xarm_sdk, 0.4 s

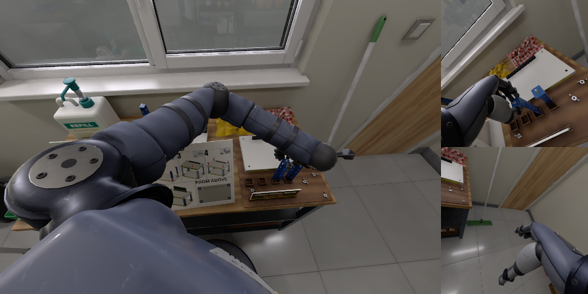R 350 -485 317, 0 0 -100, 100 0 0, 96, tips 15 -12 123, 21 106 124, 4 106 125, -13 107 122, -28 104 102. L 531 36 191, 0 0 -100, -75 -66 0, 19, tips 16 -33 124, 22 -66 126, 4 -66 125, -12 -60 122, -28 -61 110. Base. Head 37 54. Camera 109 44 740, 47 36 -81, 60 -80 0
right.set_servo_cartesian([349.7, -485.1, 316.5, -180.0, 0.0, 90.0])
right.set_gripper_position(850)
right.move_thumb(14.9, -12.0, 123.1)
right.move_index(21.1, 105.6, 124.2)
right.move_middle(3.9, 106.3, 125.3)
right.move_ring(-12.6, 106.7, 121.6)
right.move_little(-28.2, 104.4, 102.2)
left.set_servo_cartesian([531.0, 35.6, 190.6, -180.0, -0.1, -48.8])
left.set_gripper_position(165)
left.move_thumb(15.9, -32.6, 124.0)
left.move_index(22.5, -66.0, 125.5)
left.move_middle(3.9, -66.4, 125.5)
left.move_ring(-12.4, -60.0, 121.7)
left.move_little(-27.5, -61.3, 109.5)
base.move(0.0, 0.0, 0.0)
head.move(37.1, 53.9)

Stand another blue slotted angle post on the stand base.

right.set_servo_cartesian([349.3, -485.0, 316.8, -180.0, 0.0, 90.0])
left.set_servo_cartesian([534.2, 62.4, 247.1, -180.5, 0.4, -49.4])
left.set_gripper_position(32)
left.move_thumb(20.3, -69.2, 104.6)
left.move_index(20.2, -42.9, 116.4)
left.move_middle(4.4, -52.5, 119.5)
left.move_ring(-12.5, -60.7, 121.8)
left.move_little(-27.5, -61.2, 109.5)
head.move(37.0, 53.9)
